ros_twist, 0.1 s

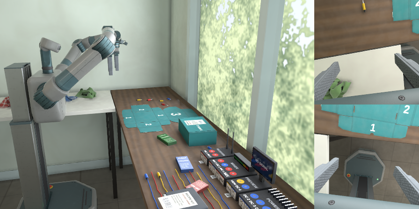R 441 32 333, 0 0 -100, 0 -100 0, 128. L 505 438 289, 0 0 -100, 0 -100 0, 128. Base. Camera 388 -1771 655, 19 94 -30, 98 -20 -1

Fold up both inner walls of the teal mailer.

right_twist: {linear: {x: 0.155, y: -0.200, z: -0.106}, angular: {x: 0.07, y: -0.01, z: 0.00}}
right_gripper: {position: 0.088}
left_twist: {linear: {x: 0.123, y: -0.145, z: -0.098}, angular: {x: 0.00, y: 0.00, z: 0.00}}
left_gripper: {position: 0.088}
cmd_vel: {linear: {x: 0.000, y: 0.000}, angular: {z: 0.00}}
